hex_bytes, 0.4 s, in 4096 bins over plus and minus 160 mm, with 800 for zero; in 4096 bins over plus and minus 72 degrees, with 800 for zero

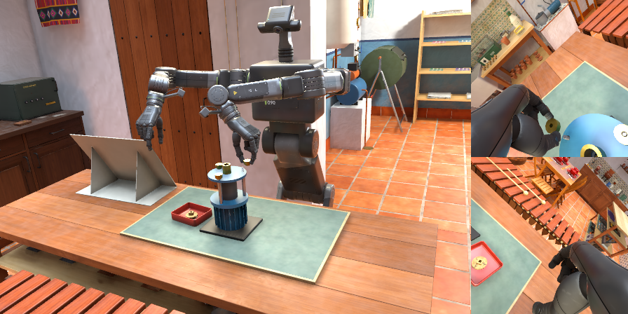R -324 404 1351, 0 100 0, -33 0 -94, 40, tips 15 9 125, 15 84 126, 6 43 74, -10 40 66, -22 39 59. L 5 425 1172, 0 100 -1, -82 1 57, 10, tips 15 -30 124, 15 -65 125, 6 -45 63, -10 -43 56, -22 -42 51. Base. Camera 1519, -2 33 94, 100 7 0

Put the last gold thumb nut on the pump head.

7FC7FF80080080080097680080080080080080080080080080080080080080080080A8C57EB7F17FF756FFF80981680B8067EB80B8017F4801800800800800800800800800800
